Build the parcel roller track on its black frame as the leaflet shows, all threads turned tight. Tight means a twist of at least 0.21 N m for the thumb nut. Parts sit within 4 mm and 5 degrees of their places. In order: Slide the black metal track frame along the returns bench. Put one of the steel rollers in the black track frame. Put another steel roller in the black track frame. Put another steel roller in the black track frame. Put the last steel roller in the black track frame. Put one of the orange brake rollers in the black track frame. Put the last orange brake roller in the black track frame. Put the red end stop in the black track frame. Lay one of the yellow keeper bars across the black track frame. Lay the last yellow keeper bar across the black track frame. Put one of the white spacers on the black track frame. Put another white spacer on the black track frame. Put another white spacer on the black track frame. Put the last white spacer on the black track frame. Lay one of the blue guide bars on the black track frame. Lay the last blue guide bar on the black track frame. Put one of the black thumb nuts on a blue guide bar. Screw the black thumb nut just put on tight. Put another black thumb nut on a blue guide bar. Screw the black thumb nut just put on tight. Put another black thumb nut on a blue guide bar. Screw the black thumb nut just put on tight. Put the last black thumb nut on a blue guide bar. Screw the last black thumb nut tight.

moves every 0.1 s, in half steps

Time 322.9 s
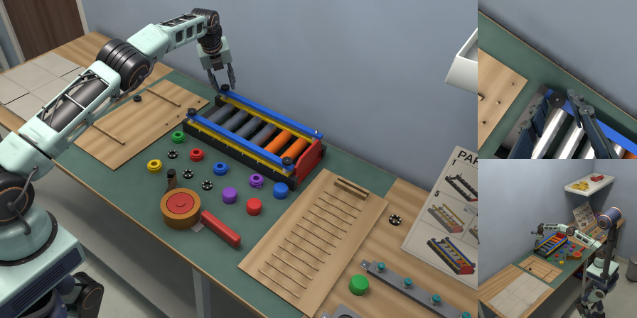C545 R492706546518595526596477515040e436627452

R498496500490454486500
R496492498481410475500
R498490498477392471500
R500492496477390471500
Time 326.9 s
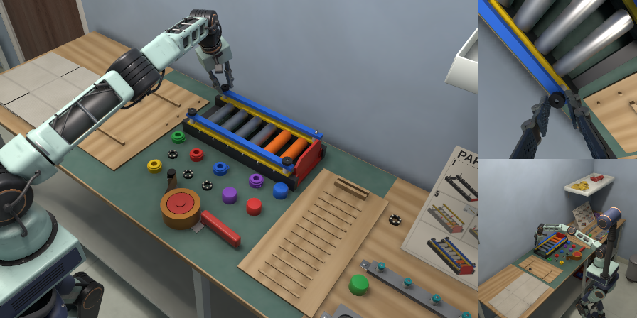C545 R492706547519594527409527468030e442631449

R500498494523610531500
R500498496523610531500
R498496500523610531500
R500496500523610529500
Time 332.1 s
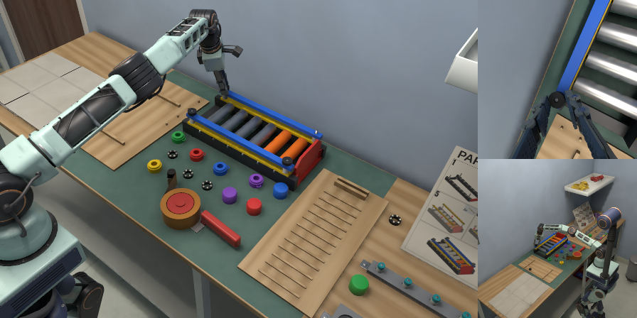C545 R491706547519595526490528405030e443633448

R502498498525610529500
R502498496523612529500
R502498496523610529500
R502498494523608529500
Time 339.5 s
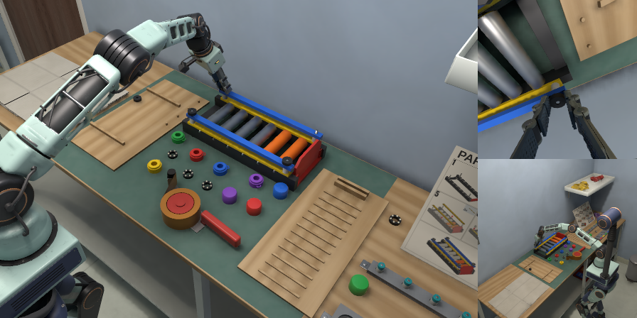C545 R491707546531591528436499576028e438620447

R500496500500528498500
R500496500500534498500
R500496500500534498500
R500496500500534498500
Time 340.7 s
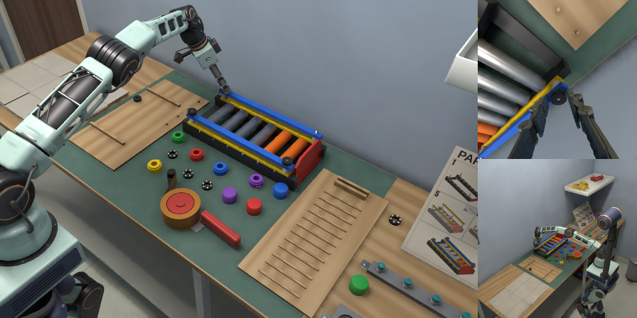C545 R491706546539591514468499595037e430627456

hold
hold
hold
hold
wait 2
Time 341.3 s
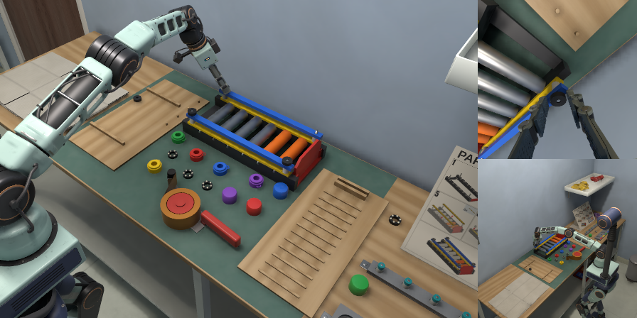C545 R490706546540591514469499595037e430627457

R498502502
hold
hold
hold
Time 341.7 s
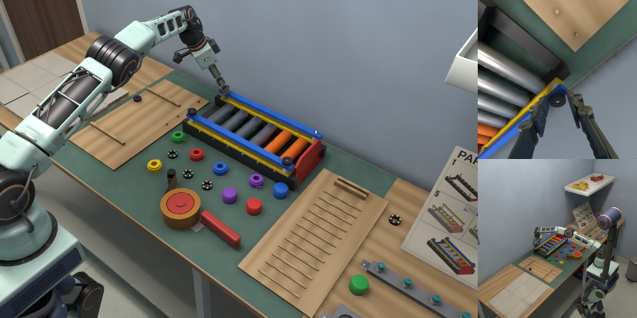C545 R490706547540591514469499595037e429628457

R502500498500486500500
R504502498500470500500e529470471
R504500496500466500500
R502500498500466500500
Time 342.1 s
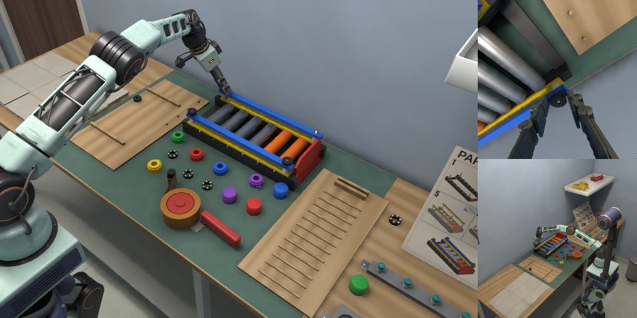C545 R491707546536591521450499587037e434623452

R500500498500464500500
R502500496500464502500
R504500498500466502500
R502502498500466500500
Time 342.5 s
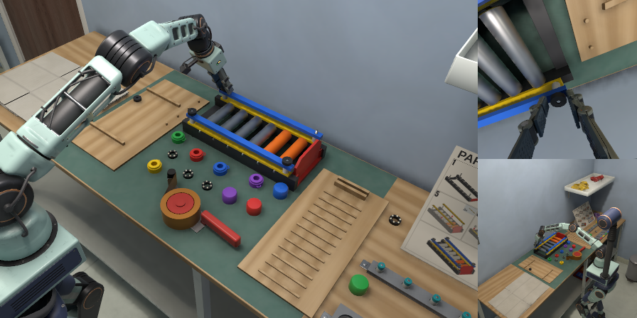C545 R491706546529591531429499571037e439619446

R500502498500466500500
R502502496500466500500
R502502498498466502500
R502502498498468502500
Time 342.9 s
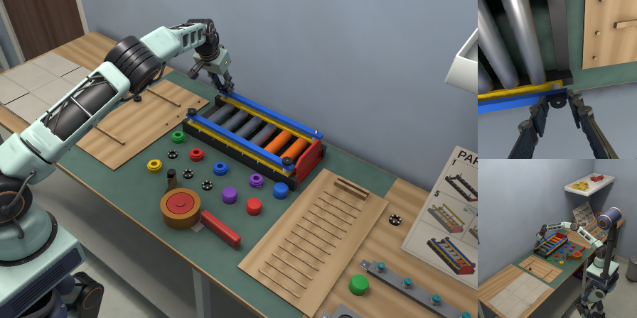C545 R491706545520591537414499550037e445620441

R502502500500480500500
hold
hold
hold
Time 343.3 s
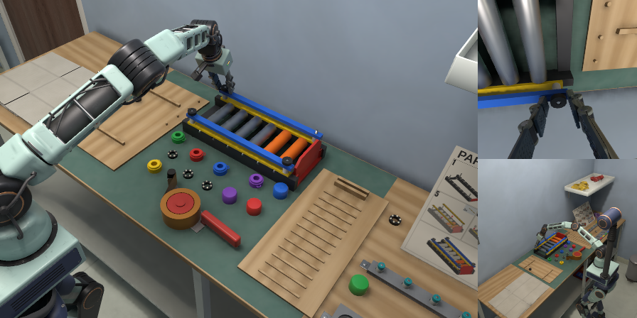C545 R491706545518590538411499545037e447621439

R500502500500500500463
hold
hold
hold
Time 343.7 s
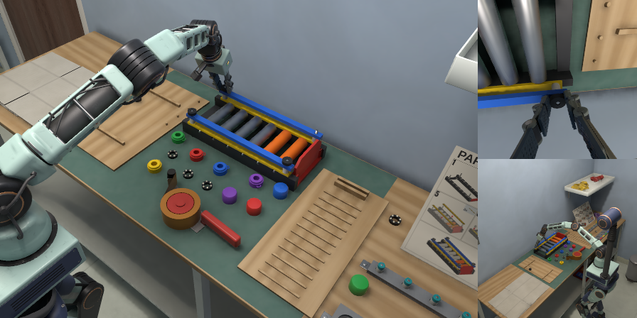C545 R491706545518590539411499545027e447621439

hold
hold
R502502500500508500500
R500500500500522500500
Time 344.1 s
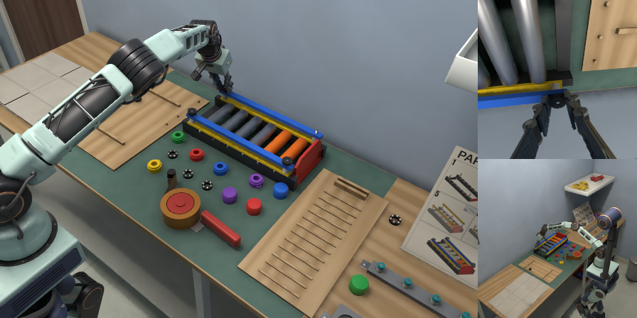C545 R491706545519590538412499547027e446621440

R500500502500536500500
R500500502500540502500
R500500502500540502500
R500498502500540500500e473502523
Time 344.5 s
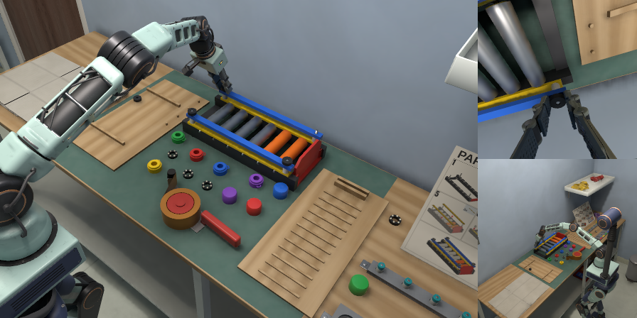C545 R491707546528591531427500568028e441619444

R500498500502532500500
R500498500502518500500
hold
hold
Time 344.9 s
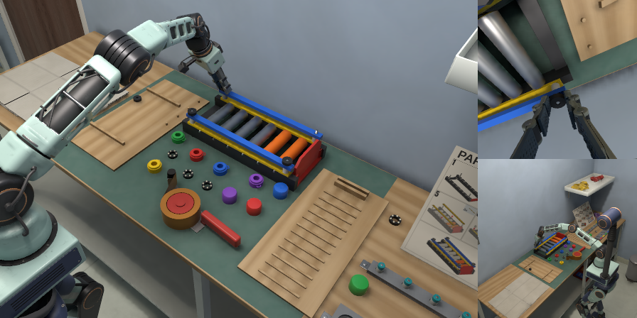C545 R490707546532591527435500576028e438620447

R502498498502500500510
R502498498502500500509
hold
hold
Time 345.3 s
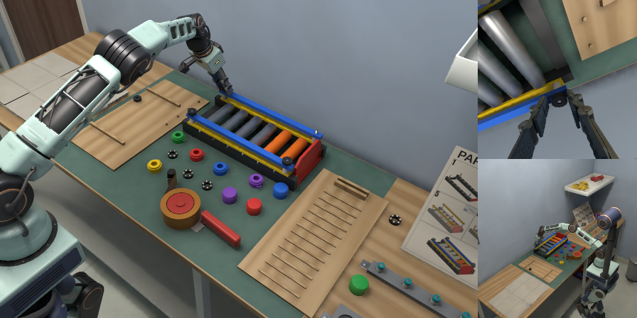C545 R491706545532591528436499576037e438619447

hold
R498500502
hold
hold
hold
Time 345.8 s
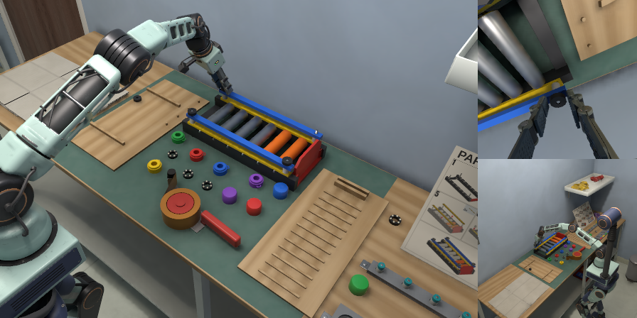C545 R491706546532591528435499576037e438619447

R498492498
R494484494
R482470493
R470460493500500500503
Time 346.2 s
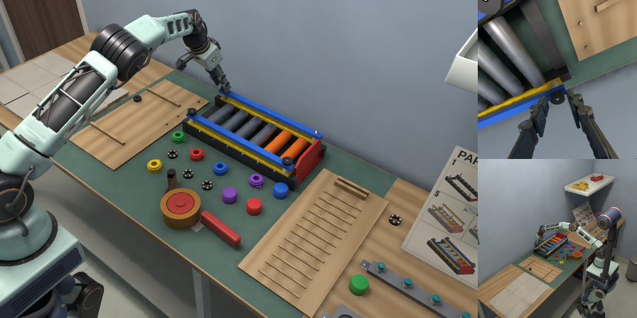C545 R488702545532590528435499576037e438616445

R448458498
R428460506500498500500
R412466513
R404472517500498500500
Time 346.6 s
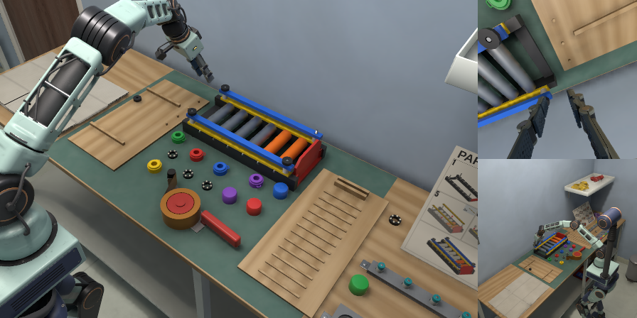C545 R472694546532590529434499576040e431606444

R401480519
R401486519500498500500e462480509
R401492519
R400500517500498500500
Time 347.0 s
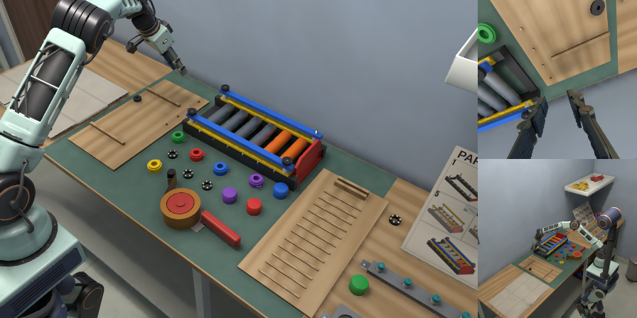C545 R450691550532590529434499575040e422600446

R402506517500496500500
R405516519
R414534517500498500500
R420550516500498500500
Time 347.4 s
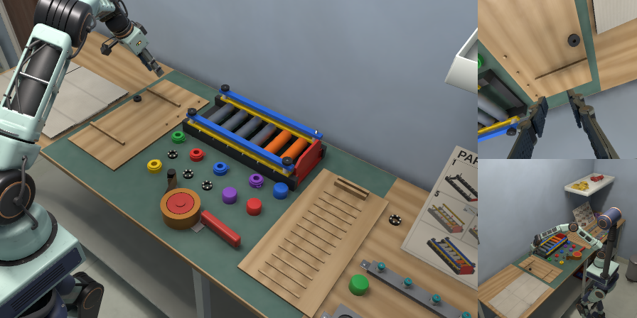C545 R430696554532590530432499573040e412600451

R424564514500498500500
R430570514500496500500
R434572512e475534529
R444560510502498500500e477530525
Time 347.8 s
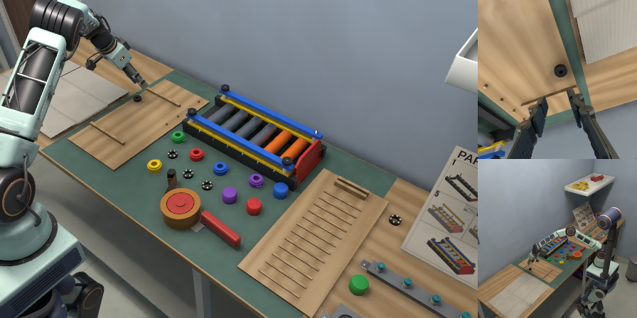C545 R415711557531590530431500572040e405606458

R458544507502498500500e481522519
R472528505
R490512502
R498504500
